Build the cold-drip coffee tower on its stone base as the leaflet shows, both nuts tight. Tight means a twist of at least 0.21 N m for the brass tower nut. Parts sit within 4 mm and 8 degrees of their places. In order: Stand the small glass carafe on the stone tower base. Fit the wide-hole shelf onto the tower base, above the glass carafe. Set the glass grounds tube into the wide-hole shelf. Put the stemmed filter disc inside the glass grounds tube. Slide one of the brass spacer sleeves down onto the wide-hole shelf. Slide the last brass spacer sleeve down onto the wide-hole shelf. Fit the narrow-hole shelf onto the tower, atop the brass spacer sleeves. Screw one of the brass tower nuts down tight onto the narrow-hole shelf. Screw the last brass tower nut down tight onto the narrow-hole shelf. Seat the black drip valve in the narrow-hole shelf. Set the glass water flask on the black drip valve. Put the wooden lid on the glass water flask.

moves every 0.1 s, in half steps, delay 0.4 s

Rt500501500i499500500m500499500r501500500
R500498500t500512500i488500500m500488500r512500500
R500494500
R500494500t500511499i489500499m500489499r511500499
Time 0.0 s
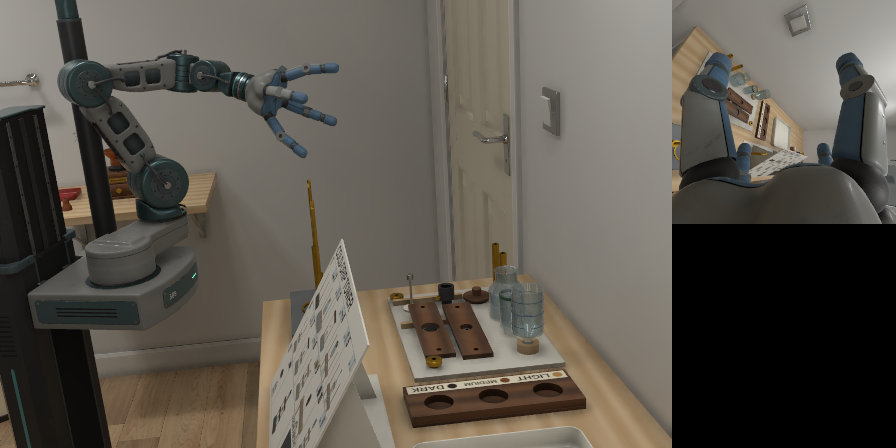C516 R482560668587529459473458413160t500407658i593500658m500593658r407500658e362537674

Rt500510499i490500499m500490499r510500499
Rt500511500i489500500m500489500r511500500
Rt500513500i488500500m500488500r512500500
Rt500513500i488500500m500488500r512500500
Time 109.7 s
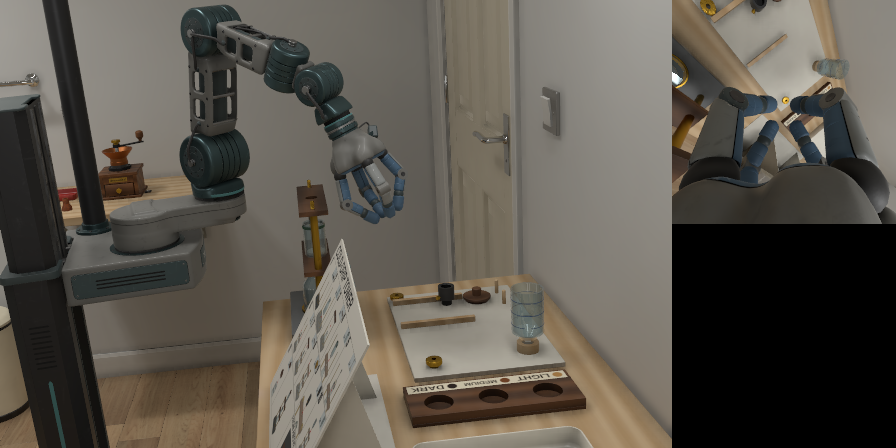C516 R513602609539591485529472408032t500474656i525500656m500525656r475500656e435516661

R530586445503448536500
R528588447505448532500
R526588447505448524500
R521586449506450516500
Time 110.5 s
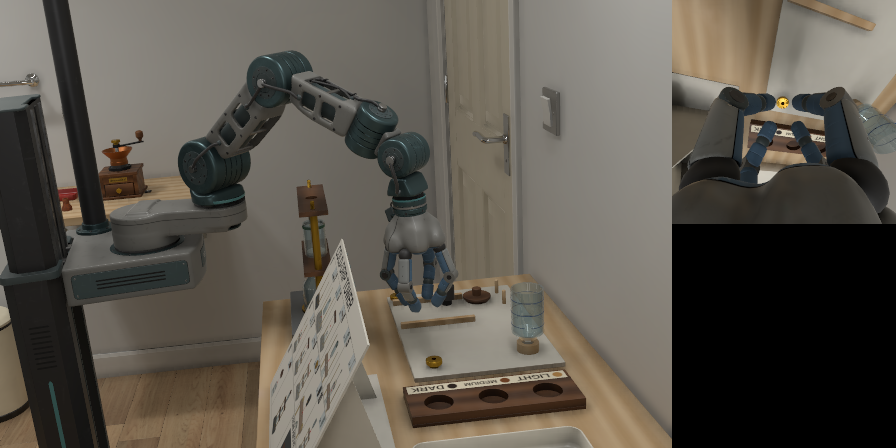C516 R525637585504600498591495460038t500472658i528500657m500528657r472500657e470540624

R502516498
R500506500500500500500
R500500500
hold
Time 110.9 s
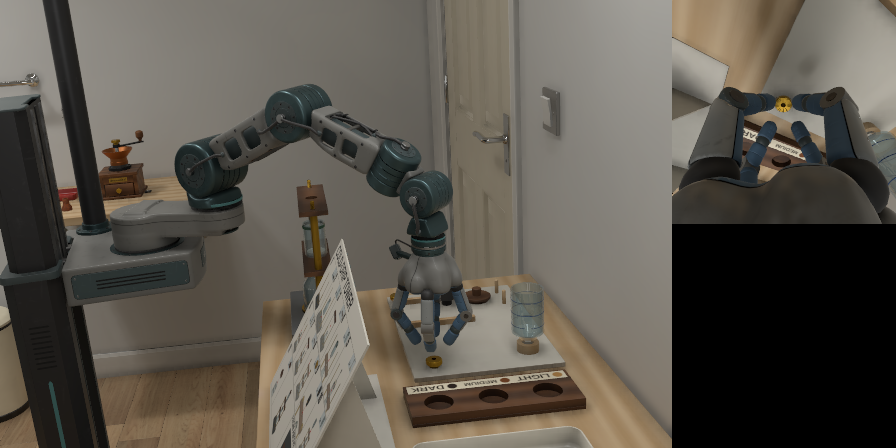C516 R528651578499600500598501480038t500472658i528500657m500528657r472500657e476553615

hold
hold
hold
R500508500
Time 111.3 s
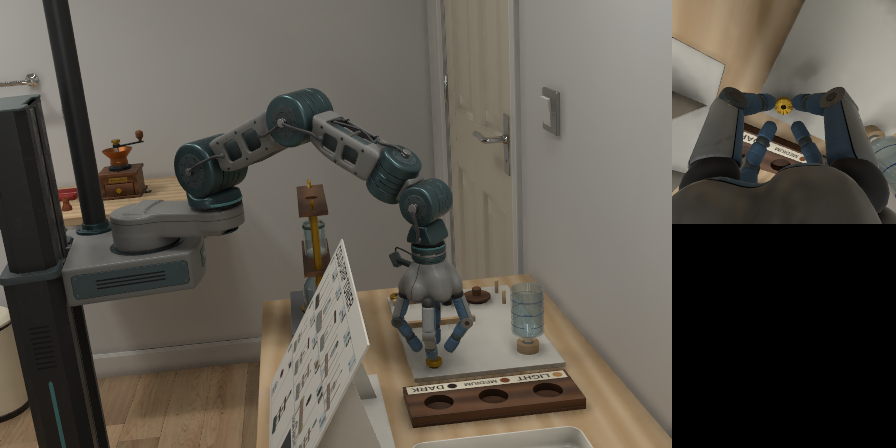C516 R528654578500600500598500480038t500472658i528500657m500528657r472500657e476555615

R500518500
R500526498500502500500
R500526498
R500524500
R500518500
R498512500
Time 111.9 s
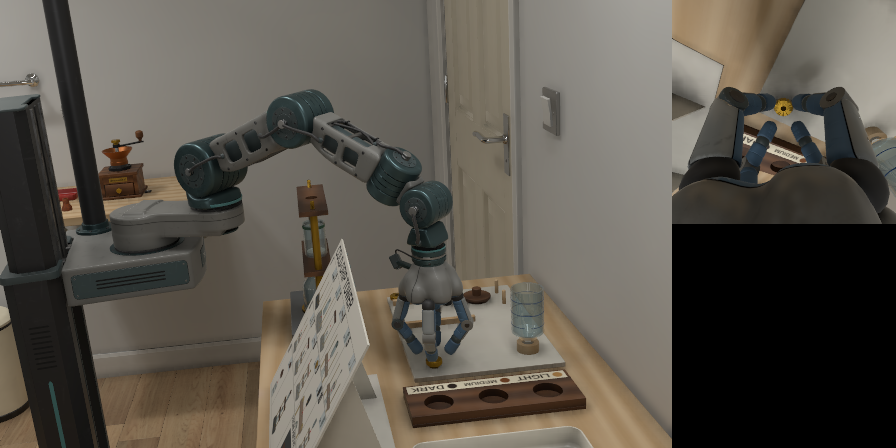C516 R528655578500600500598500480038t500472658i528500657m500528657r472500657e477555614

hold
hold
hold
hold
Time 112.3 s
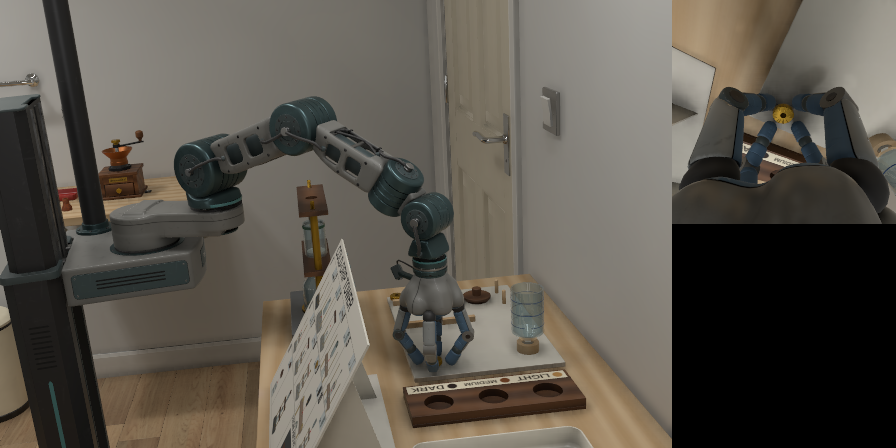C516 R528660578500600500598500480038t500472658i528500657m500528657r472500657e477558614

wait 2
Rt500506500i495500500m500495500r505500500
hold
Rt500506500i495500500m500495500r505500500
Rt500506500i495500500m500495500r505500500
Rt500506500i495500500m500495500r505500500
Rt500501499i499500500m500499500r505500500
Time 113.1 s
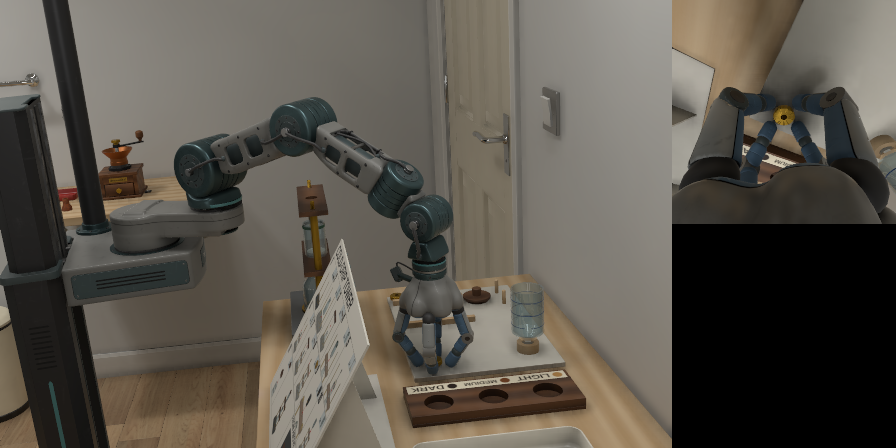C516 R528661577500600500598500480036t500473658i527500657m500528657r472500657e477559614

Rt500504498i495500498m500495498r504500498
Rt500508496i489500495m500488495r510500495
Rt500512494i483500491m500483491r515500491
Rt500512494i483500491m500482491r516500492
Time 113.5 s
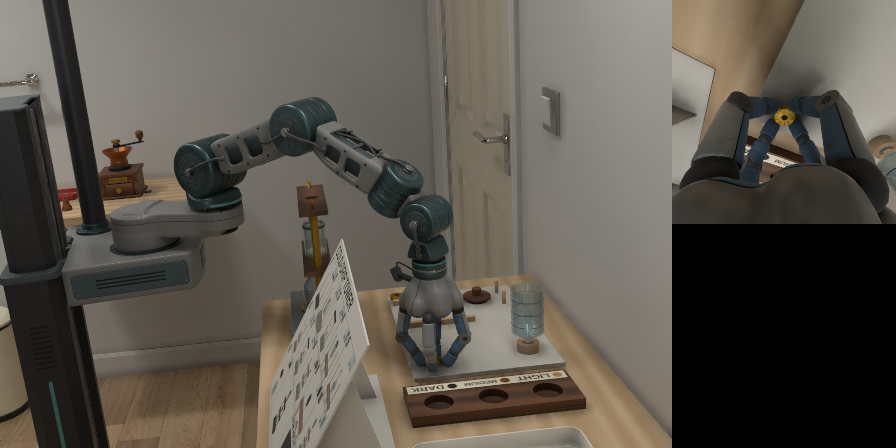C516 R528661577500600500598500480025t500479659i523500658m500523658r478500658e477559614

R500492500e500502508
R500480500e498494508
R500468508500496500500
R496462514500492500500
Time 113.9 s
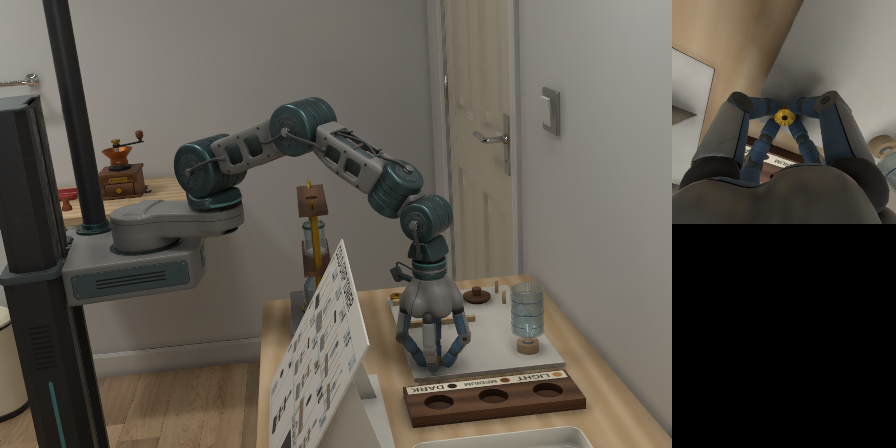C516 R528661577500600500598500480023t500480657i521500657m500522658r479500657e477559614

R489454528500480500500
R483442542500464500500
R479432549500452500500
R477430551500442502500
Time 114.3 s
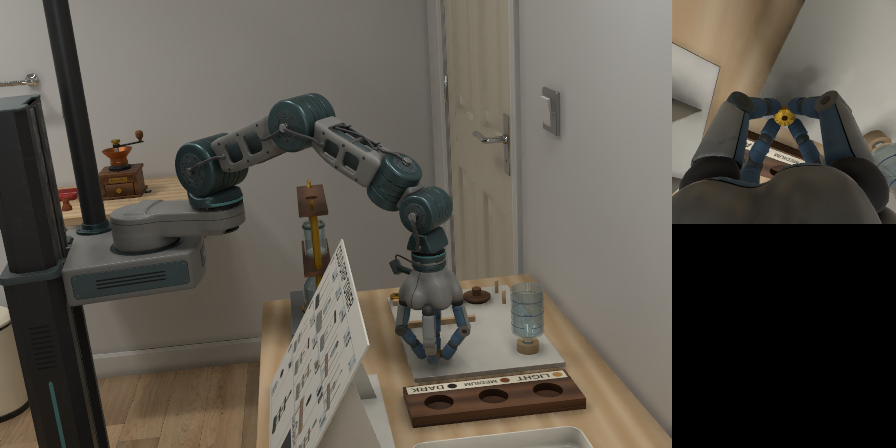C516 R528656578500600500598500481023t500480657i521500657m500522657r479500657e477557615

R476430553500436502500
R476430555500434502500
R474428555500434502500
R472428555502434502500
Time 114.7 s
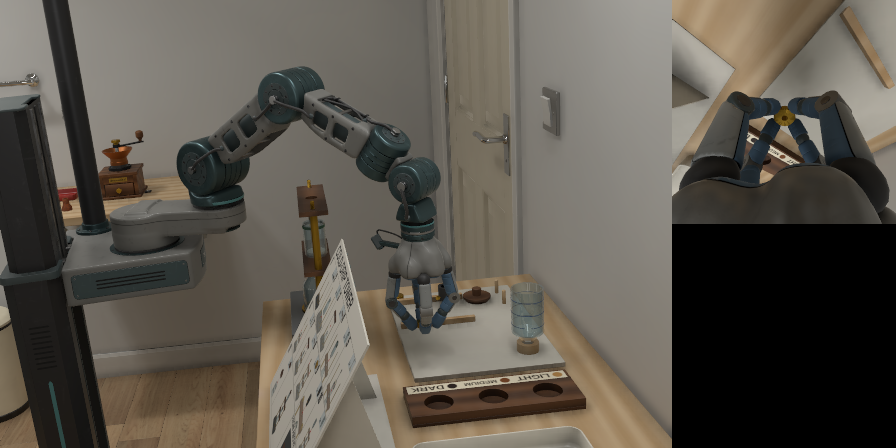C516 R524644587501600500600499509023t500480657i521500657m500522657r479500657e473545622

R472430555502434500500
R472432557500434500500
R470432557500434502500
R468432555500434502500
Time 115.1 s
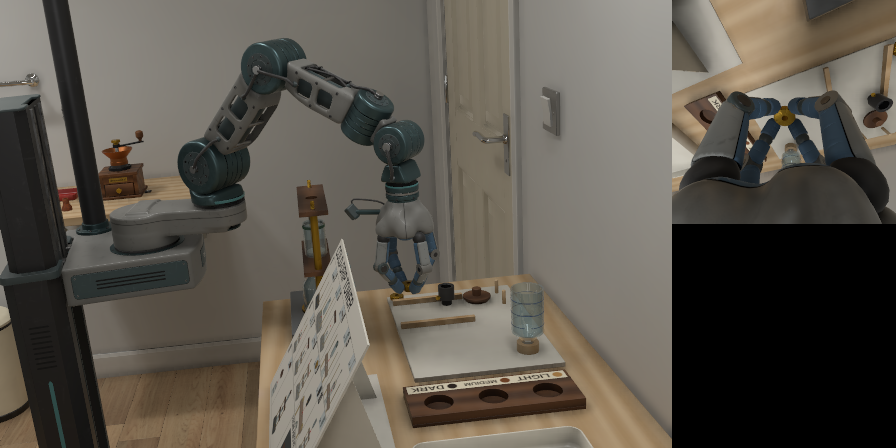C516 R519629598501600499585500553023t500480657i521500657m500522657r479500657e466532631

R468436555502434502500
R466438557502434502500
R464442557500434502500
R462444557500434502500e447484542
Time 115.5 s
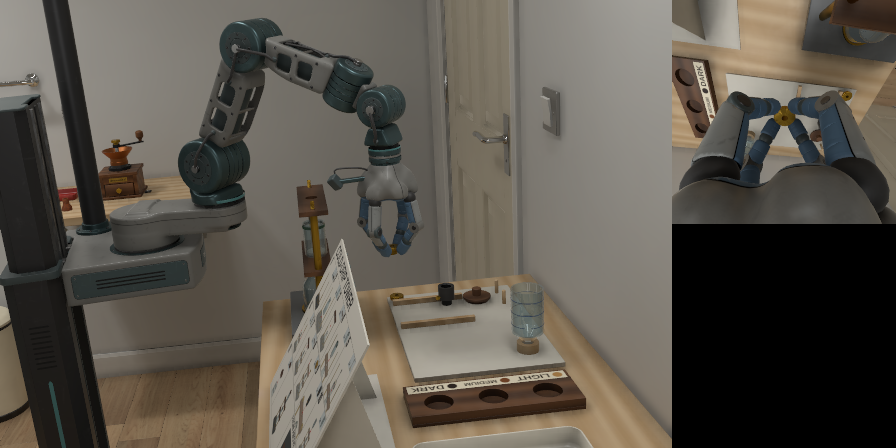C516 R513615610501600499550500586023t500480657i521500657m500522657r479500657e455523641

R460448559502434502500
R460452563502434502500
R458458563500434500500
R454464565500436500500
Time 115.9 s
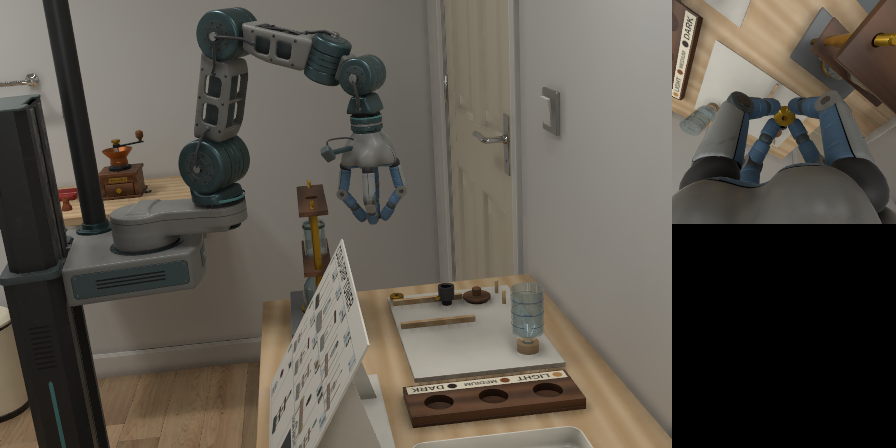C516 R505602622501600499505501600023t500480657i521500657m500522657r479500657e444517649

R452470567502436502500
R450474567502434502500
R450480565502434502500
R450486567500434502500
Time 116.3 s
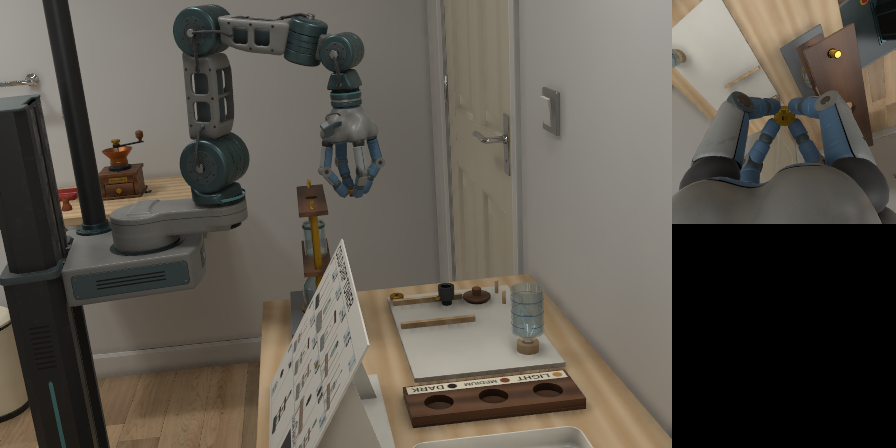C516 R497593635501600499458501591023t500480657i521500657m500522657r479500657e431515657

R450490567500438500500e442512514
R450494565502444500500e444514508
R456498557502456502500e454514491
R467504543500472502500e468512483
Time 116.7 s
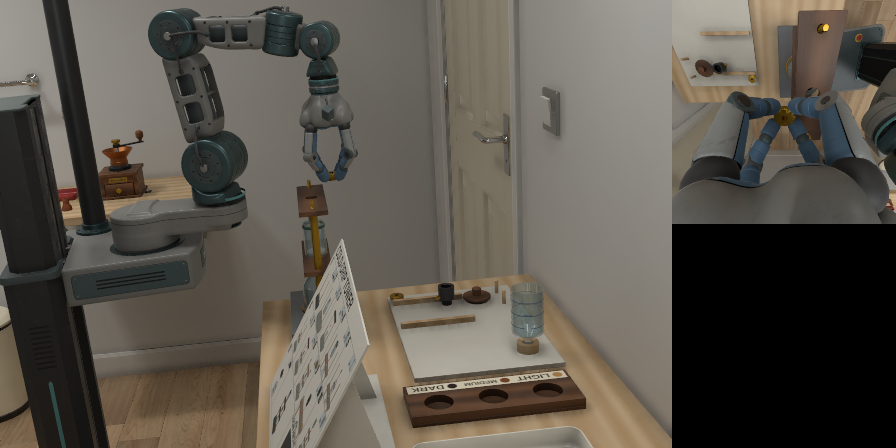C516 R486588649500600500421500562023t500480657i521500657m500522657r479500657e417515662

R479510525500486502500e480506489
R490516512
R498514504
R502508500
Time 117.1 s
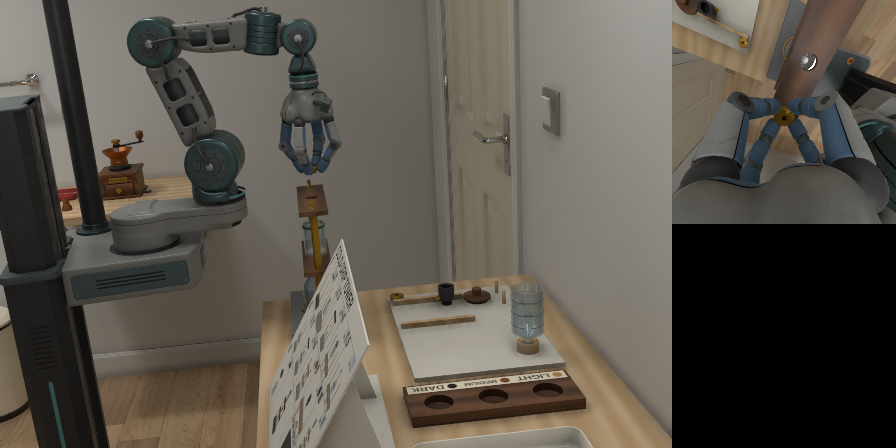C516 R477587661500600500404500529023t500480657i521500657m500522657r479500657e405518662

hold
hold
hold
Rt500510495i484501492m501482490r515501492
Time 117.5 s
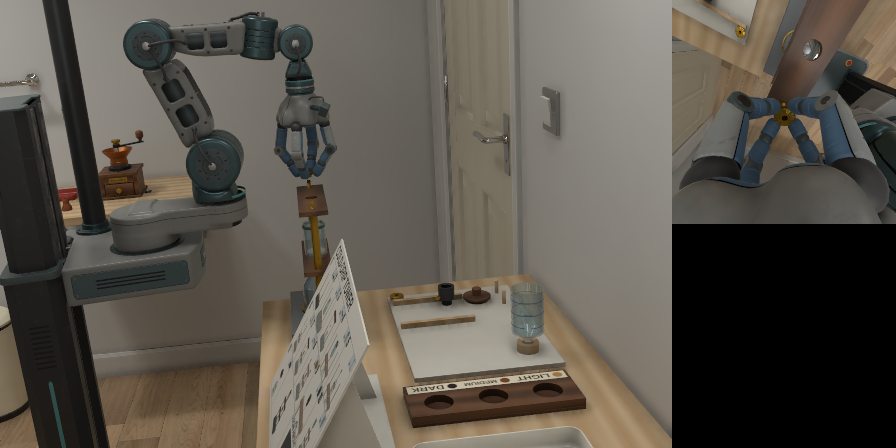C516 R475590664500600500403500525023t500480657i521500657m500522657r479500657e403519661

hold
hold
R500504500
R500506500
hold
